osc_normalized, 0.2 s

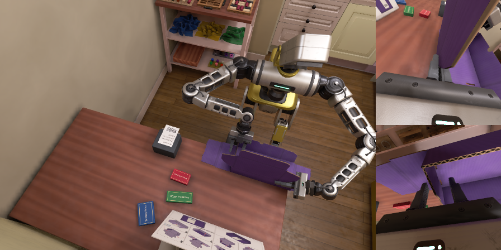R 412 -126 910, 50 -1 -86, 1 100 -1, 46. L 514 91 930, -1 -95 -31, -100 0 2, 3. Base. Camera 985 -155 2059, -48 -19 -86, -33 94 -3

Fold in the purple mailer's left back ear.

[0.099, -0.006, -0.128, 0.000, 0.000, 0.000, 0.16, 0.000, 0.000, 0.000, 0.000, 0.000, 0.000, 1.00, 0.000, 0.000, 0.000]
